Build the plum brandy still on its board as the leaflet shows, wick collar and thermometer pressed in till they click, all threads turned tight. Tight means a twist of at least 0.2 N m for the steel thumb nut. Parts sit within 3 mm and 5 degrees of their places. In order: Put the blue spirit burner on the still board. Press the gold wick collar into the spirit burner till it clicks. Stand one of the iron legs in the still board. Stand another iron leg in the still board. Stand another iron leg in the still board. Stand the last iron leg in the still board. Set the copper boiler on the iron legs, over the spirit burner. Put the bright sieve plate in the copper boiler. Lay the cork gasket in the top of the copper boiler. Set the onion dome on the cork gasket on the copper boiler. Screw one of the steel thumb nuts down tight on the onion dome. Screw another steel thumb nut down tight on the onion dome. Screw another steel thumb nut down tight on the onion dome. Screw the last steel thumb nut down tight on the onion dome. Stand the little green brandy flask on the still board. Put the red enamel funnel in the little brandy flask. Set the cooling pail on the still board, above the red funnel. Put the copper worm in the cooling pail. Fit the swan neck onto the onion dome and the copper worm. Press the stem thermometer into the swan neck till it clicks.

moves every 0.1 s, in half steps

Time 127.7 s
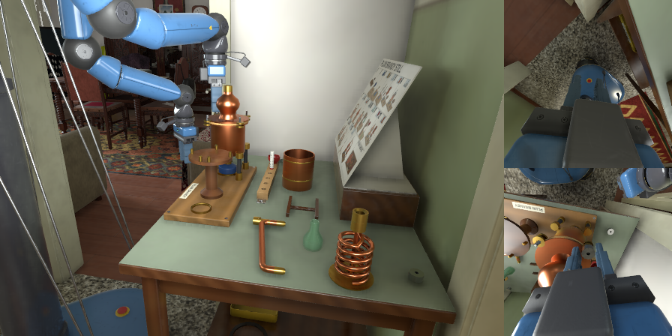C521 R473551503500600500483500599030e426489438 L442603533500600500554500416027e381510495

R500500500500500500470
hold
hold
hold
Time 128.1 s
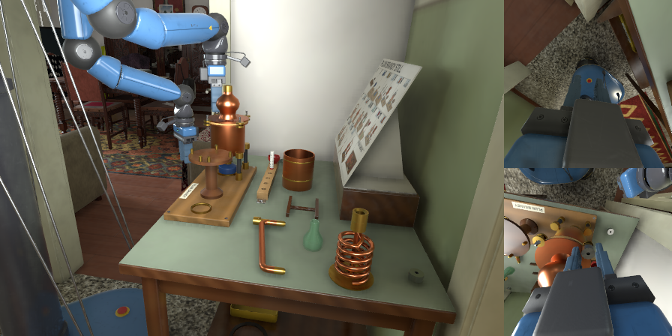C521 R473551503500600500483500599027e426489438 L442603533500600500554500416027e381510495

hold
hold
R500500498500508500500
R500500498500546500500
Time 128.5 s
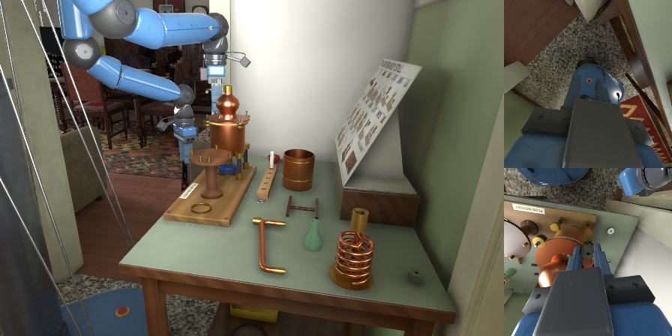C521 R473551503500600500490500600024e426489438 L442603533500600500554500416027e381510495

R500500500500584500500
R500502500500602500500
R500502500500606500500
R500500498500606500500
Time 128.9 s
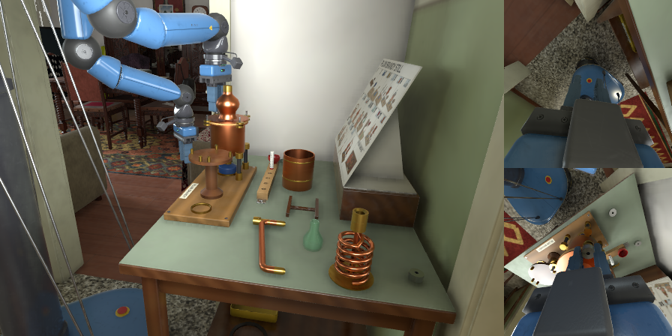C521 R473551503500600500562500579024e427489438 L442603533500600500554500416027e381510495

R500500498500606500500
R500500500500606500500
R498500500500606500500
R498500500500606500500
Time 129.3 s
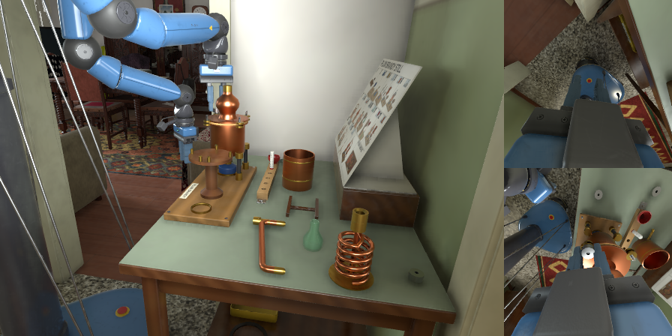C521 R473551503500600500600500510024e427489438 L442603533500600500554500416027e381510495

R500500498500606500500
R500500498500606500500
R500500500500606500500
R500500500500608500500
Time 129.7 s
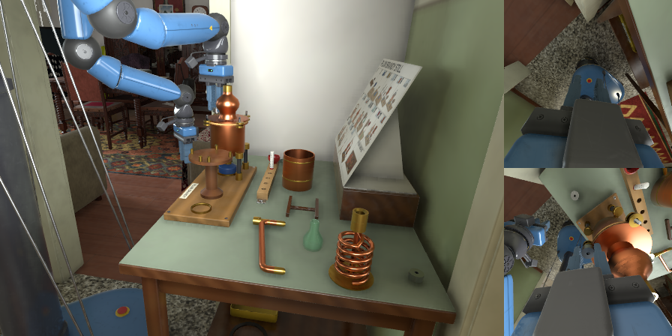C521 R473551503500600500576500435024e427489438 L442603533500600500554500416027e381510495

R500500500500608500500
R500500498500606500500
R500500498500606500500
R500500500498606500500
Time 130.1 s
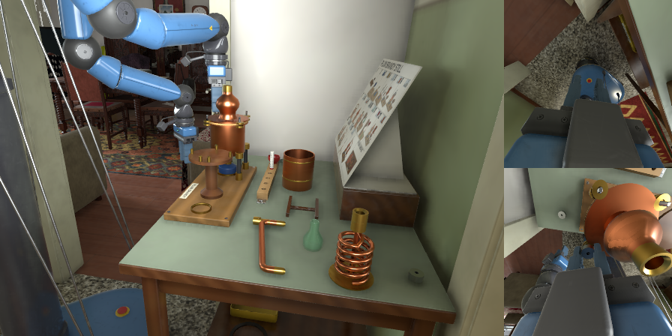C521 R473551503500600500506500400024e427489438 L442603533500600500554500416027e381510495

R500500500498606500500
R498500498500606500500
R498500498500606500500
R500500500500606500500
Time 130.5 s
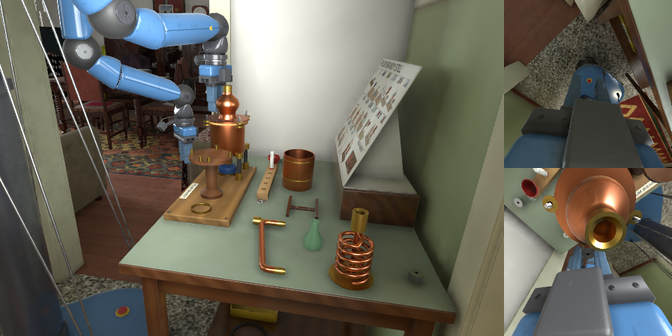C521 R473551503500600500432500427024e426489438 L442603533500600500554500416027e381510495

R500500500500606500500
R500500500500606500500
R500500500500606500500
R500500500498606500500
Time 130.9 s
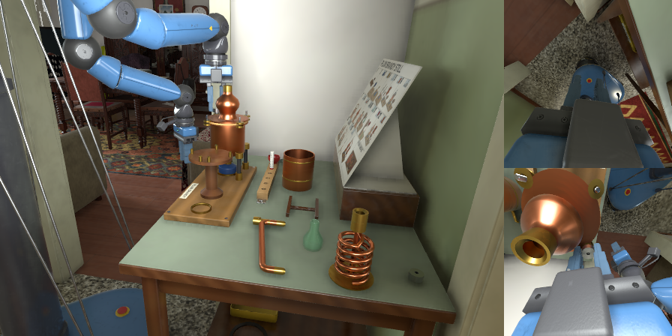C521 R473551503500600500400500498024e427489438 L442603533500600500554500416027e381510495

R500500498498600500500
R500500498500562500500
R500500500500522500500
hold
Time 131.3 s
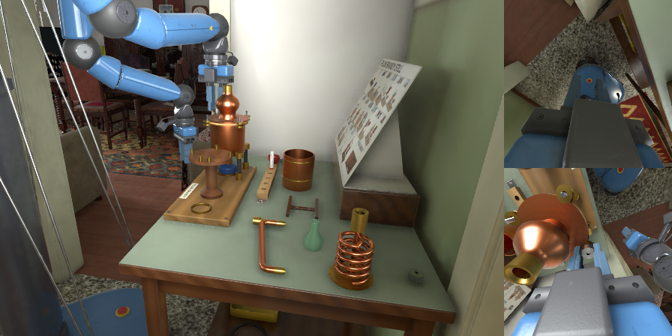C521 R473551503500600500406500535024e427489438 L442603533500600500554500416027e381510495

hold
R500500498500500500510
R500500498500500500506
hold
R500500500
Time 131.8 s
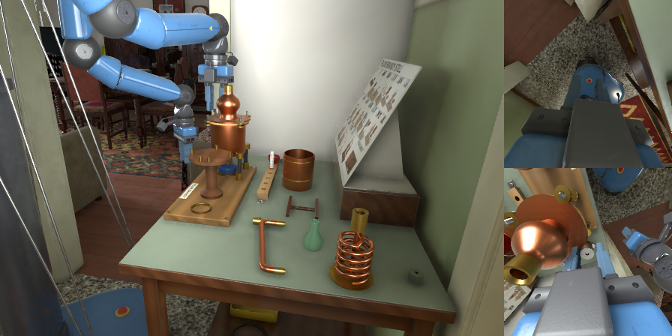C521 R473551503500600500406500535030e427489438 L442603533500600500554500416027e381510495

R500498500500492500500
R500498500496454497500
R500498500492414497500
R500500500492396499500
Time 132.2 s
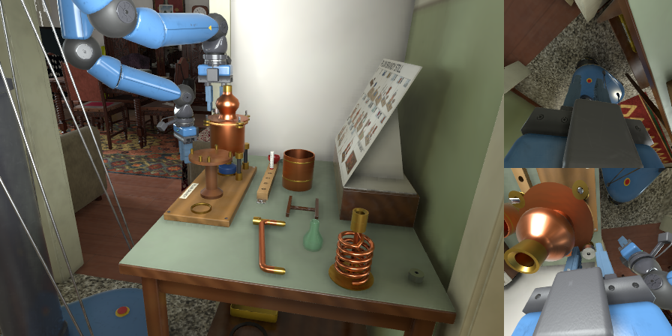C521 R473551503502600497400502502030e426488439 L442603533500600500554500416027e381510495

R500500500492392501500
R500498500493390503500
R500498500495392505500
R500500500497392506500
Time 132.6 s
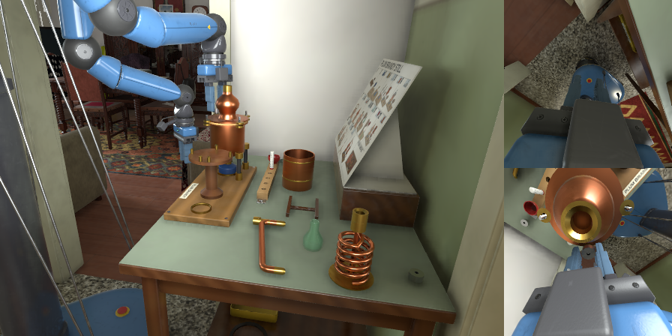C521 R473551503503600494430498428030e426487440 L442603533500600500554500416027e381510495

R500500500497392506500
R500498500497392506500
R500498500497392506500
R498500500495392505500
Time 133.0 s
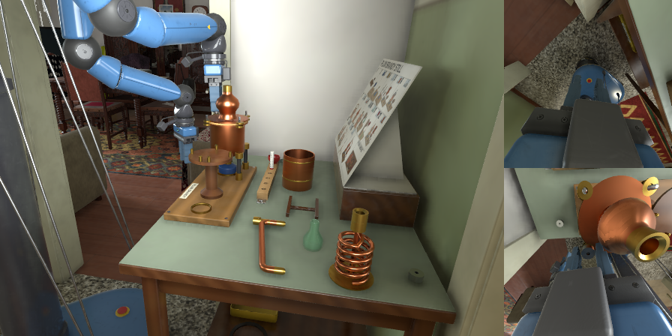C521 R473551503503600495505495400030e426488440 L442603533500600500554500416027e381510495

R498500500495392505500
R500500500495392505500
R500500498497392506500
R500500500497392508500
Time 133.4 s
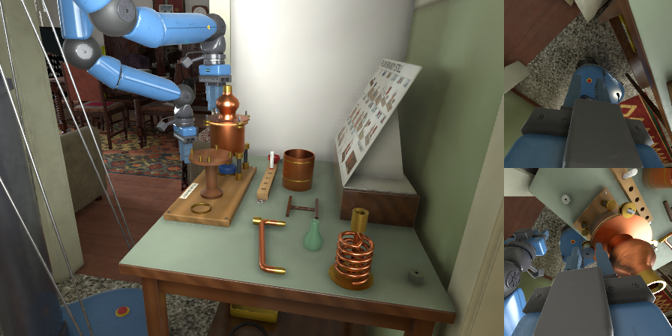C521 R473551503504600495577494436030e426488440 L442603533500600500554500416027e381510495

R500500500495392505500
R500498500495392505500
R500498500497392506500
R500498500497392506500
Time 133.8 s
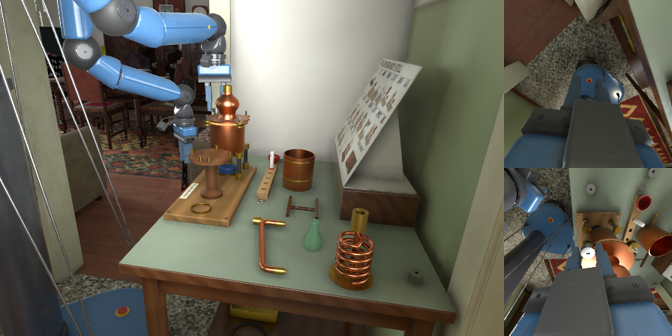C521 R473551503503600495599497512030e426488440 L442603533500600500554500416027e381510495

R500500500495392505500
R500500500495390505500
R500500500497390506500
R498500500497392506500
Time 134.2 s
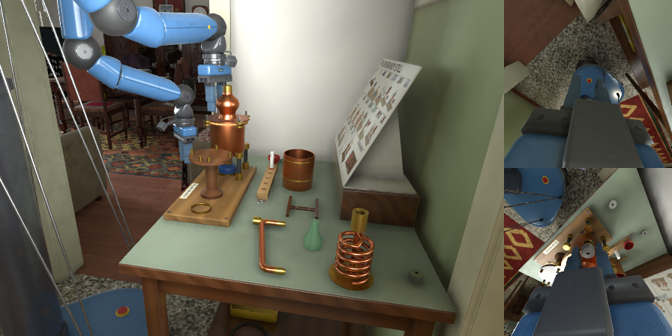C521 R473551503503600495558502581030e426488440 L442603533500600500554500416027e381510495

R498500500497392506500
R500500500499392506500
R500500498501392506500
R500498498503392507500
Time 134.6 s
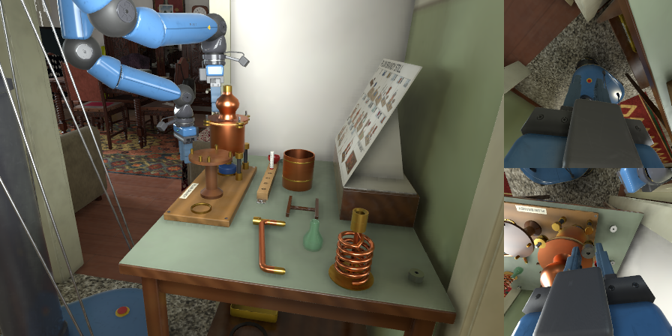C521 R473551503503600496480504598030e426488439 L442603533500600500554500416027e381510495

R500498500505400507500
R500500500503438505500
R500502500502478502500
hold
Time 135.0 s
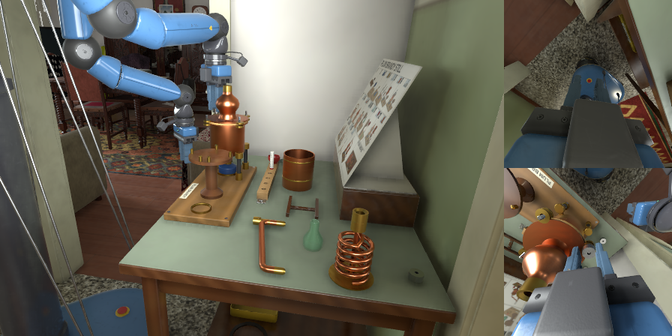C521 R473551503500600500436500577030e427489438 L442603533500600500554500416027e381510495

R500498500500500500470
hold
hold
R498500500
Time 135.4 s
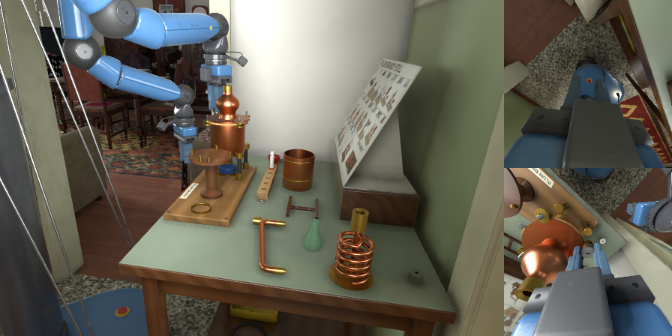C521 R473551503500600500436500577024e427489438 L442603533500600500554500416027e381510495

hold
hold
R500500498500508500500
R500502498500546500500
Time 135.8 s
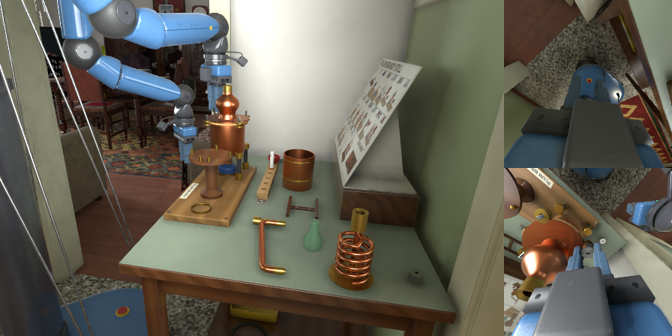C521 R473551503500600500438500579024e427489438 L442603533500600500554500416027e381510495

R500502498500586500500
R500502500500606500500
R500502500500610500500
R500502498500608500500
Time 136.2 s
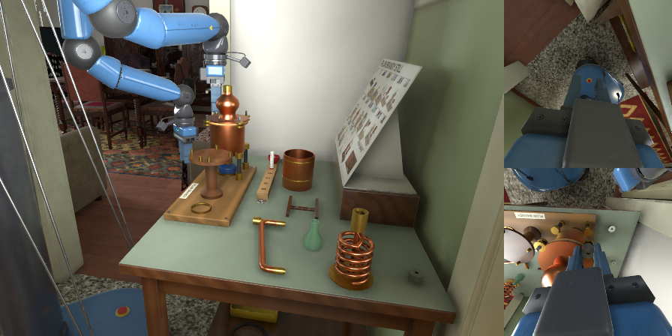C521 R473551503500600500506500600024e427489438 L442603533500600500554500416027e381510495

R500502498500608500500
R500502500500608500500
R500502500500608500500
R500502500500608500500
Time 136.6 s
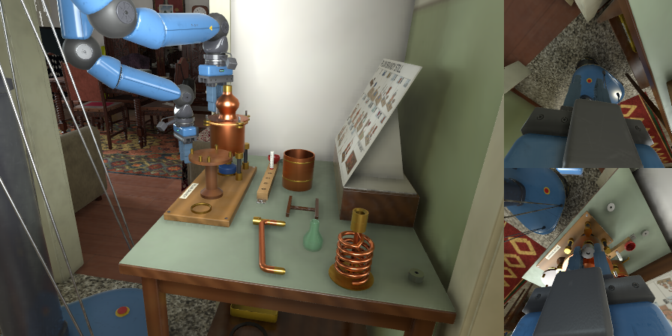C521 R473551503500600500577500564024e427489438 L442603533500600500554500416027e381510495

R500502500500608500500
R500502500500608500500
R500502500500610500500
R500502500500610500500
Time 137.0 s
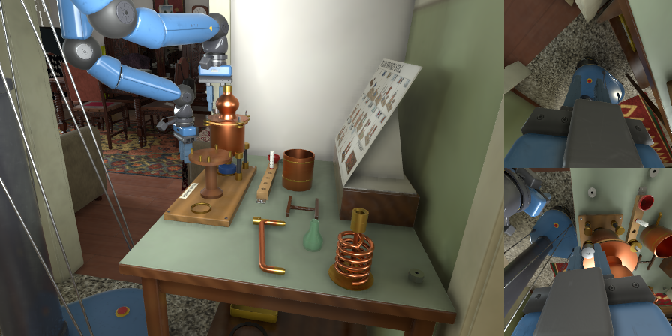C521 R473551503500600500599500487024e427489438 L442603533500600500554500416027e381510495

R500502498498608500500
R500502498498608500500
R500502500500608500500
R500502500500608500500
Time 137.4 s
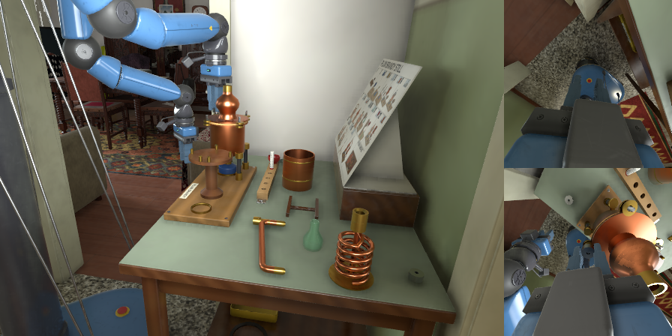C521 R473551503500600500558500418024e427489438 L442603533500600500554500416027e381510495

R500502498500610500500
R500502498500610500500
R500502500500608500500
R500502500500608500500
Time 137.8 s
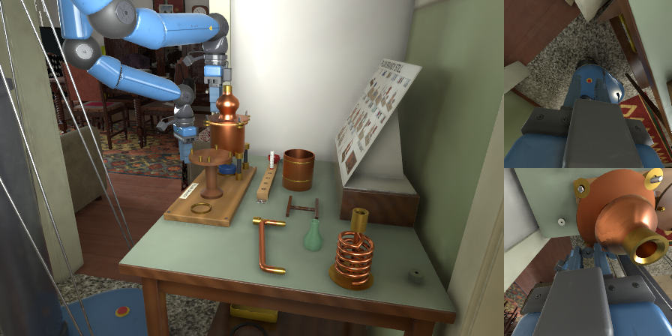C521 R473551503500600500479500402024e427489438 L442603533500600500554500416027e381510495

R500502498500608500500
R500502498498608500500
R500502498498608500500
R500502498500610500500
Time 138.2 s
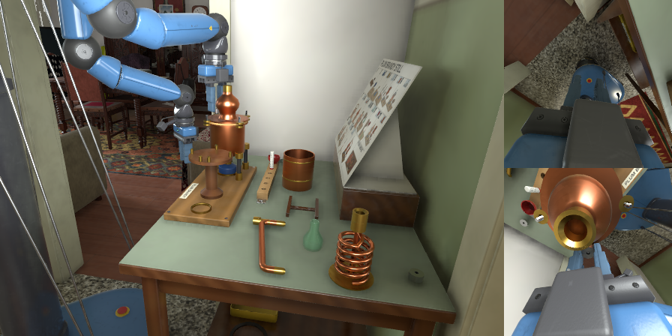C521 R473551503500600500414500448024e427489438 L442603533500600500554500416027e381510495

R500502498500610500500
R500502500500608500500
R500502500500600500500
R500500498500562500500
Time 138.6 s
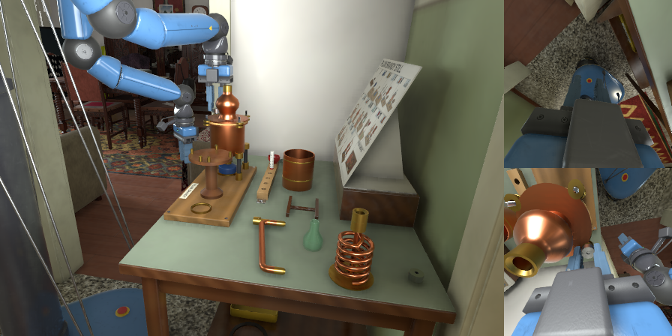C521 R473551503500600500403500526024e427489438 L442603533500600500554500416027e381510495

R500500498500522500500
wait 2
R500500500500500500510
R500500500500500500506
hold
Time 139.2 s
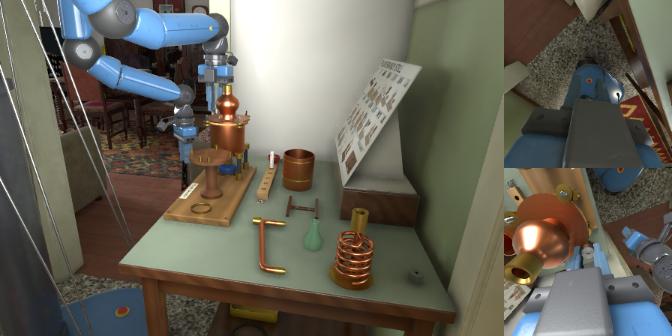C521 R473551503500600500406500535024e426489438 L442603533500600500554500416027e381510495

hold
hold
hold
R500500500498492500500
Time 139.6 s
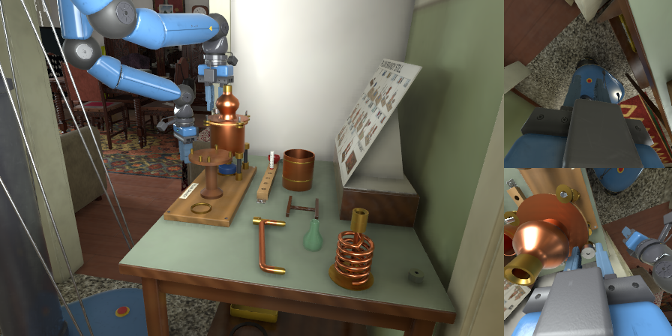C521 R473551503500600500406500535030e426489438 L442603533500600500554500416027e381510495

R500500500496454499500
R500500500492414497500
R500498500492396497500
R500498500492392501500
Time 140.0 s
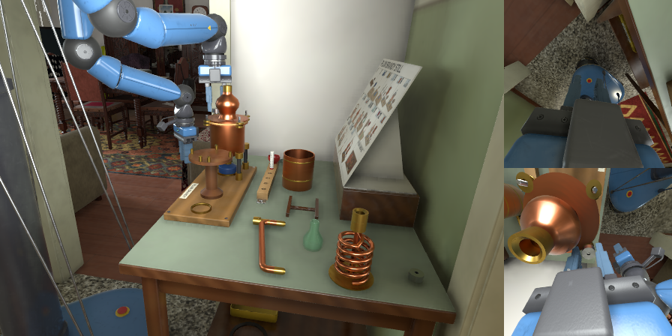C521 R473551503503600496402502482030e426488439 L442603533500600500554500416027e381510495

R500500500493392503500
R500500500495392505500
R500498500497392506500
R500498500497392506500
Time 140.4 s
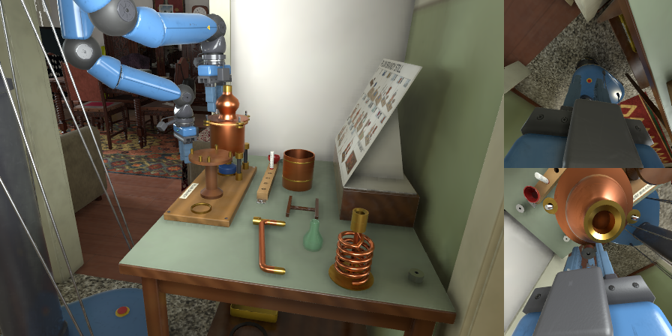C521 R473551503504600495447497416030e426488440 L442603533500600500554500416027e381510495

R500500498497392506500
R500500498495392505500
R500500500495392505500
R498500502495392507500
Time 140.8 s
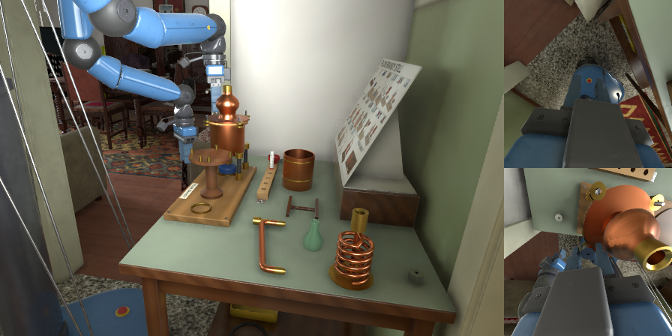C521 R473551503504600495525494403030e426488440 L442603533500600500554500416027e381510495

R500500500495392507500
R500498500497392506500
R500498500497392506500
R500500498497392506500
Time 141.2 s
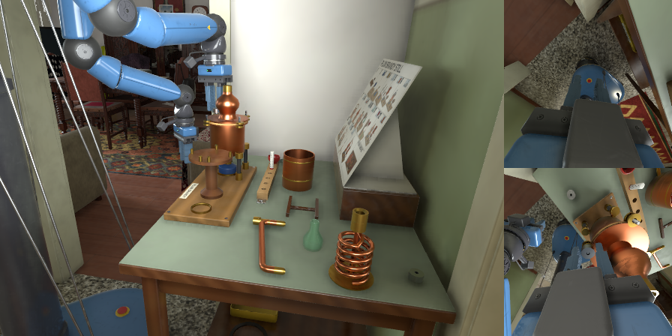C521 R473551503503600495588495453030e426488440 L442603533500600500554500416027e381510495

R500500500497392506500
R500500500495392505500
R500500500495392505500
R500498500497392506500
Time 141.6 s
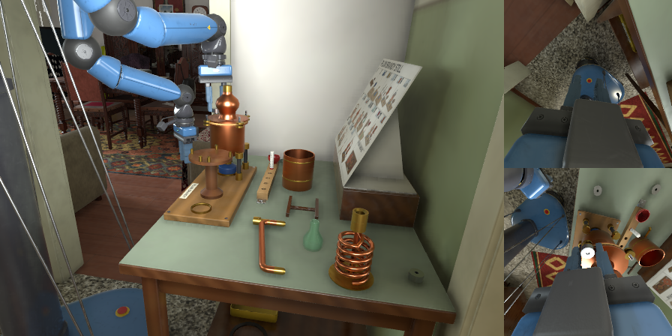C521 R473551503503600494595499532030e426487440 L442603533500600500554500416027e381510495

R500498500497392506500
R498500500495392505500
R498500500495392505500
R500500500497392506500
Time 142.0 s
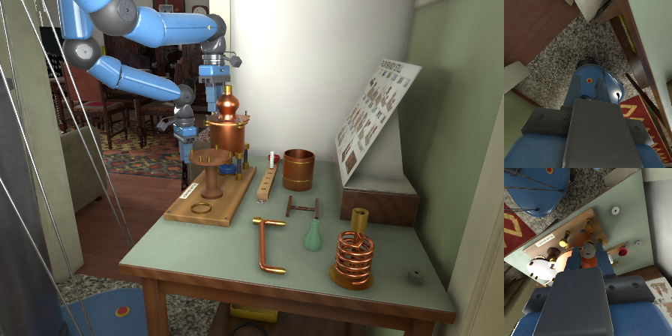C521 R473551503503600494541504591030e426487440 L442603533500600500554500416027e381510495

R500500500499392506500
R500500500501392508500
R500498500505390509500
R500498500507398507500
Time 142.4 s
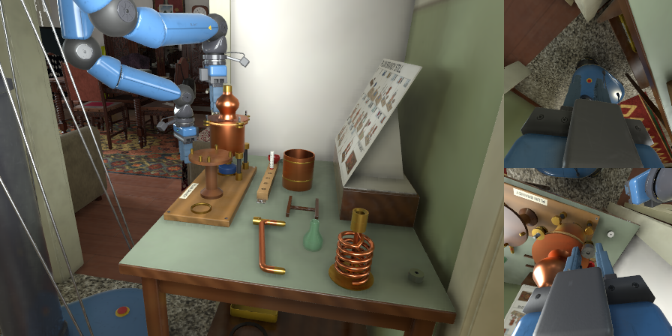C521 R473551503501600498460503592030e427488439 L442603533500600500554500416027e381510495

R498500498506438503500
R500500498502478500500
R500500500
R500500502500500500470
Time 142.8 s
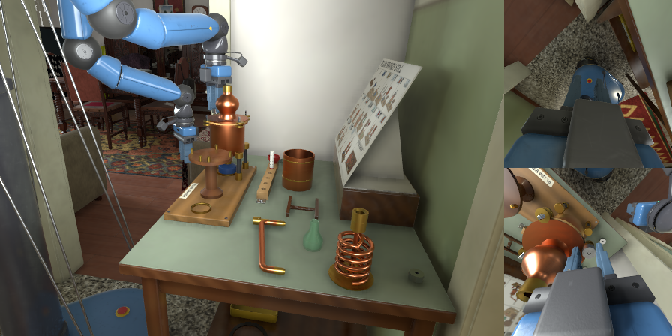C521 R473551503500600500436500577030e426489438 L442603533500600500554500416027e381510495

hold
hold
hold
hold
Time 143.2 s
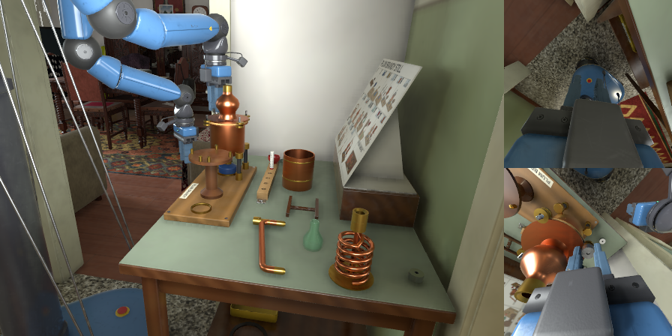C521 R473551503500600500436500577024e426489438 L442603533500600500554500416027e381510495

hold
R500498498500508500500
R500500498500544500500
R500500500500582500500
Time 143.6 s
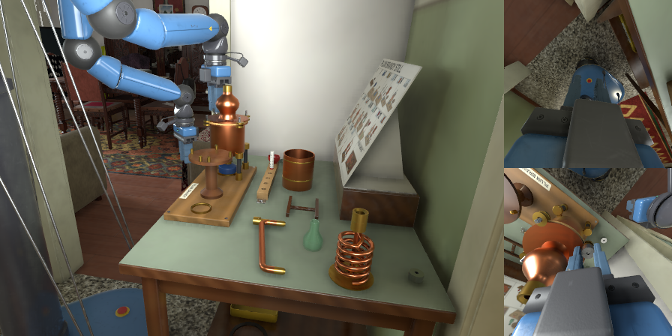C521 R473551503500600500448500585024e426489438 L442603533500600500554500416027e381510495

R500500500500600500500
R500500500500602500500
R500500498500602500500
R500500498500602500500
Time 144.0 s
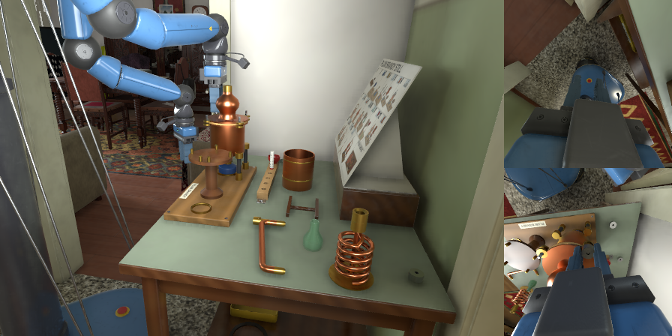C521 R473551503500600500521500598024e426489438 L442603533500600500554500416027e381510495

R500500500500604500500
R500500500500604500500
R500500500500602500500
R500500500500602500500
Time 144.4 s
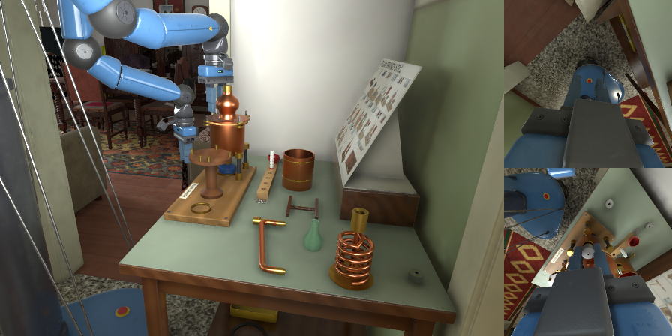C521 R473551503500600500584500555024e427489438 L442603533500600500554500416027e381510495

R500500500500602500500
R500500500500602500500
R500500500500604500500
R500500500500604500500
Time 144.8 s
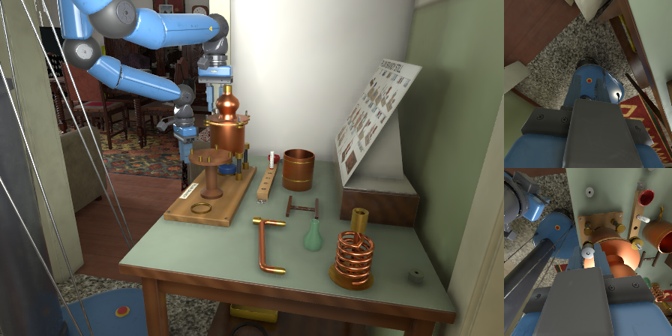C521 R473551503500600500598500480024e427489438 L442603533500600500554500416027e381510495

R500500500500602500500
R500500498500602500500
R500500498500602500500
R500500500500602500500
